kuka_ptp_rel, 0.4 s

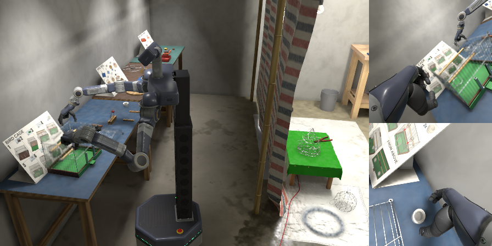R joints 36 78 -82 48 80 -55 -8, 688 -277 105, -6 -2 -100, 95 30 -6, 75, tips 15 2 124, 24 92 125, 6 92 125, -10 40 67, -21 39 60. L joints 70 58 -46 90 91 -79 -39, 521 319 259, 31 -28 -91, -67 61 -42, 9, tips 18 -30 106, 18 -65 107, 6 -43 74, -10 -41 66, -22 -39 59. Torso joints 588. Base. Camera 32 1897 1185, -7 -89 -46, -100 9 -1

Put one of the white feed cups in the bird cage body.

R: PTP_REL {A1 -1.34, A2 -2.65, A3 -2.27, A4 -3.37, A5 0.19, A6 4.01, A7 -1.48}
R: GRIP(75.4)
L: GRIP(9.5)
